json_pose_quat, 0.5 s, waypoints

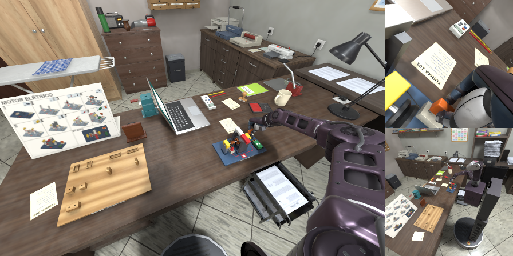R 556 -444 60, 0 0 -100, 98 18 0, 0, tips 14 31 104, 14 49 105, 5 38 53, -9 36 47, -18 35 43. Base. Head -13 46. Camera 129 -20 608, 68 -15 -72, -22 -98 0
{"arm": {"position": [0.556, -0.444, 0.060], "rotation": [0.001, -0.642, -0.767, 0.001], "gripper": 0.000, "thumb": [0.014, 0.031, 0.104], "index": [0.014, 0.049, 0.105], "middle": [0.005, 0.038, 0.053], "ring": [-0.009, 0.036, 0.047], "little": [-0.018, 0.035, 0.043]}, "base": [0.000, 0.000, 0.000], "head": [-0.219, 0.799]}

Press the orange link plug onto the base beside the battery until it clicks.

{"arm": {"position": [0.555, -0.444, 0.046], "rotation": [0.001, -0.642, -0.767, 0.002], "thumb": [0.018, 0.065, 0.084], "index": [0.021, 0.016, 0.084]}}
